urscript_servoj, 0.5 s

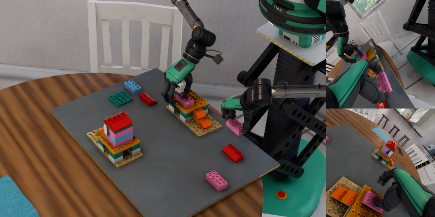R joints 86 33 -96 108 40 -75 86, 506 -34 95, 0 1 -100, 100 -2 0, 39, tips 11 20 123, 24 74 125, 6 75 125, -10 40 66, -21 40 59. L joints 65 62 -74 107 104 -60 -59, 419 160 77, 0 0 -100, 4 100 0, 60, tips 15 -9 124, 24 -84 125, 6 -84 125, -10 -42 58, -21 -41 53. Torso joints 236. Base. Camera 1376 1079 1162, -46 -64 -62, -81 58 1
servoj([1.4970, 0.5771, -1.6778, 1.8821, 0.6912, -1.3124, 1.4948]) # right
rq_move(151) # right
set_thumb([0.011, 0.020, 0.123]) # right
set_index([0.024, 0.074, 0.125]) # right
set_middle([0.006, 0.075, 0.125]) # right
set_ring([-0.010, 0.040, 0.066]) # right
set_little([-0.021, 0.040, 0.059]) # right
servoj([1.1393, 1.0858, -1.2840, 1.8632, 1.8148, -1.0481, -1.0312]) # left
rq_move(96) # left
set_thumb([0.015, -0.009, 0.124]) # left
set_index([0.024, -0.084, 0.125]) # left
set_middle([0.006, -0.084, 0.125]) # left
set_ring([-0.010, -0.042, 0.058]) # left
set_little([-0.021, -0.041, 0.053]) # left
set_torso([0.236])
set_base([0.000, 0.000, 0.0000])

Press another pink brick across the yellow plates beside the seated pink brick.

servoj([1.4952, 0.5791, -1.6715, 1.8850, 0.6830, -1.3173, 1.4934]) # right
rq_move(140) # right
set_thumb([0.017, 0.018, 0.125]) # right
set_index([0.024, 0.076, 0.125]) # right
set_middle([0.006, 0.076, 0.125]) # right
set_little([-0.021, 0.039, 0.060]) # right
servoj([1.1414, 1.0853, -1.2815, 1.8619, 1.8171, -1.0508, -1.0313]) # left
rq_move(137) # left
set_thumb([0.016, -0.020, 0.123]) # left
set_index([0.023, -0.078, 0.125]) # left
set_middle([0.006, -0.079, 0.124]) # left
set_ring([-0.010, -0.043, 0.057]) # left
set_little([-0.021, -0.041, 0.052]) # left
set_torso([0.235])
set_base([0.001, 0.000, -0.0001])
